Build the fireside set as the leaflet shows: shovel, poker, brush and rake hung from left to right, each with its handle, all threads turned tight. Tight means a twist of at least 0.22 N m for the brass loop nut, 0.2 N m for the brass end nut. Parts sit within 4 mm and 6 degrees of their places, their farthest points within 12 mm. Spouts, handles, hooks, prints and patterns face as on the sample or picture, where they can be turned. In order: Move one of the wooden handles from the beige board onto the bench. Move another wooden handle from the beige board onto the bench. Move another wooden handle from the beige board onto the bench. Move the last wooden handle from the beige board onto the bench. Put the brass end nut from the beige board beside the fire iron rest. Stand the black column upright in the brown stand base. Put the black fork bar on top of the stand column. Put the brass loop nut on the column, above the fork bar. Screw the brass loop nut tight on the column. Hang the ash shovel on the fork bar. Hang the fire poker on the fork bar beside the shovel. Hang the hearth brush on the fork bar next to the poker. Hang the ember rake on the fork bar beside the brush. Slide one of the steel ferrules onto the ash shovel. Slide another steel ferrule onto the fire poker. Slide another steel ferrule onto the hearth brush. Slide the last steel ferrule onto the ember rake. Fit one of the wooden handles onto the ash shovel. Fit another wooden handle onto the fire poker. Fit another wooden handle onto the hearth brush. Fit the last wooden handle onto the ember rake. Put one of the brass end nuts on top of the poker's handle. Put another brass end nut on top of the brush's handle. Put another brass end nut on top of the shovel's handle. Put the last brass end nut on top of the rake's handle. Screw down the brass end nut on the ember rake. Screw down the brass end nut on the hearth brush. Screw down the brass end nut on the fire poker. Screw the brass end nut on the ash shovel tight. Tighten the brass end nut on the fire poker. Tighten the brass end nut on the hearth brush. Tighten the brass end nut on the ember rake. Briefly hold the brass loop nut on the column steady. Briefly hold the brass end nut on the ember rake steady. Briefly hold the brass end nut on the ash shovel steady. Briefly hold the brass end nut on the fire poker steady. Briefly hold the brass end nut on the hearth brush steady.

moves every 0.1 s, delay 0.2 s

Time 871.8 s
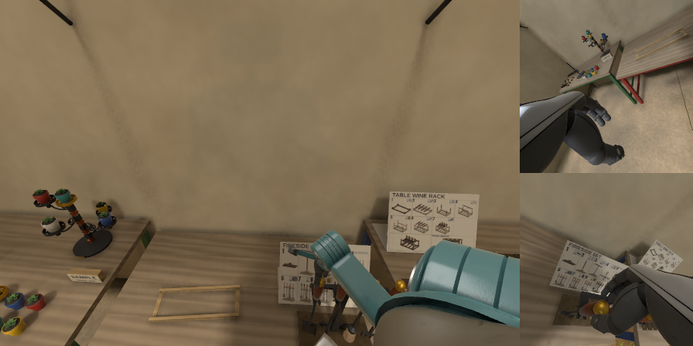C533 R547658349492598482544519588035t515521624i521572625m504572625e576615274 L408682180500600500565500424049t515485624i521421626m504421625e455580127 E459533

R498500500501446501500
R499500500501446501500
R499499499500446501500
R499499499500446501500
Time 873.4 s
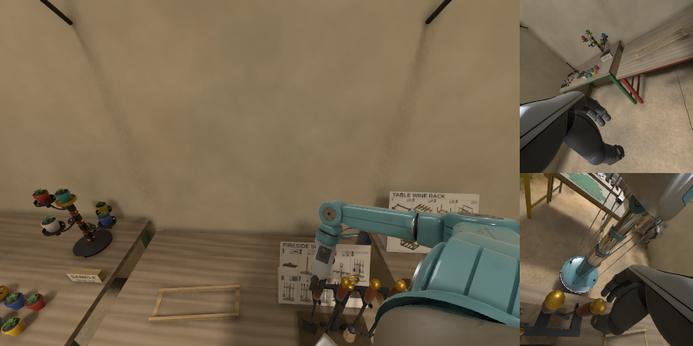C533 R548658348508598517458519411035t515521624i521572625m504572625e598577317 L408682180500600500565500424049t515485624i521421626m504421625e456580127 E459533

R500503501500479500500
Ri500496500m500495500
Rt500503500i500496500m500495500
Rt500503500i500496500m500495500
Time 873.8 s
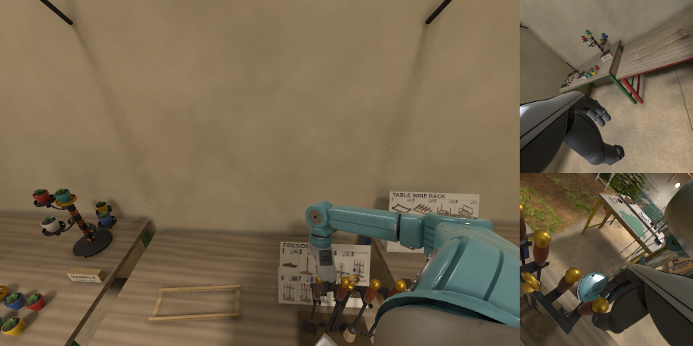C533 R548659349499598519505519402027t515525624i521568625m504568625e592581321 L408682180500600500565500424049t515485624i521421626m504421625e456580127 E459533

R500500500500500500500t500503500i500496500m500495500
Rt500499500i500501500m500495500
Rm500497500
Rt500505499i500497499m501499499
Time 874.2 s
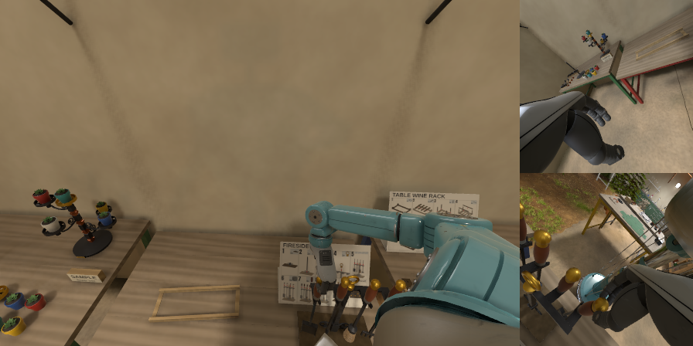C533 R548659348499598519505519402022t515527624i521566625m504562626e592581321 L408682180500600500565500424049t515485624i521421626m504421625e456580127 E459533

Rt501510498i500493499m501498498
R499500500500513500500t501506499i500495499m500499499
R498500499500535500500t500506499m500497499
R498500499500551500500t501507499i500495499
